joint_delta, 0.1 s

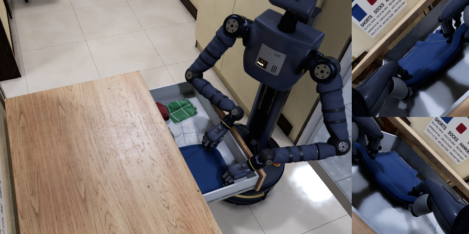R joints 28 22 -84 107 -17 -95 96, 409 -44 680, 18 -5 -98, 95 -25 19, 12, tips 16 33 125, 21 60 128, 4 62 126, -14 63 124, -31 63 112. L joints 22 41 -54 100 33 -33 12, 494 121 681, 15 -12 -98, -76 62 -19, 13, tips 16 -34 124, 19 -61 128, 4 -62 126, -15 -64 125, -28 -89 109. Torso joints 651. Base. Camera 1366 419 2046, -54 -40 -74, -64 76 6

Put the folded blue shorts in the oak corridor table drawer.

R502502509509524500487552t499469499i500527498m500520499r501519499l502521498 L514501491504513473496555t499532500i503473497m500475500r500478498l501498499 B500500500
